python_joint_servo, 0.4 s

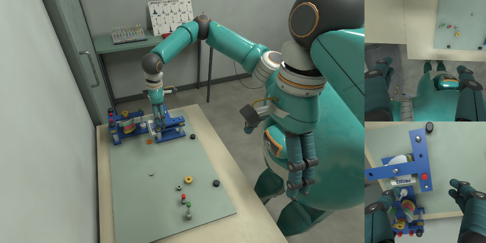R joints 111 86 -92 105 104 -81 -46, 472 -333 150, 0 0 -100, 8 100 0, 99, tips 0 -59 146, 12 57 147, -12 57 147. L joints 127 66 -55 107 -51 115 -7, 343 146 405, 0 0 -100, 0 -100 0, 126, tips 0 75 145, 12 -74 147, -12 -74 147. Torso joints 445. Base. Camera 565 336 707, -21 -72 -66, -95 30 -2
right.servo_j([1.933, 1.508, -1.614, 1.828, 1.820, -1.407, -0.795])
right.gripper.move(0.099)
right.move_thumb(0.000, -0.059, 0.146)
right.move_index(0.012, 0.057, 0.147)
right.move_middle(-0.012, 0.057, 0.147)
left.servo_j([2.220, 1.147, -0.952, 1.859, -0.898, 2.006, -0.120])
left.gripper.move(0.126)
left.move_thumb(0.000, 0.075, 0.145)
left.move_index(0.012, -0.074, 0.147)
left.move_middle(-0.012, -0.074, 0.147)
torso.move(0.445)
base.move(0.000, 0.000, 0.000)

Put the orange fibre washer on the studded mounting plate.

right.servo_j([1.982, 1.478, -1.665, 1.764, 1.845, -1.397, 0.009])
right.gripper.move(0.073)
right.move_thumb(0.000, -0.049, 0.146)
right.move_index(0.012, 0.038, 0.140)
right.move_middle(-0.012, 0.039, 0.140)
left.servo_j([2.225, 1.147, -0.951, 1.857, -0.896, 2.008, -0.119])
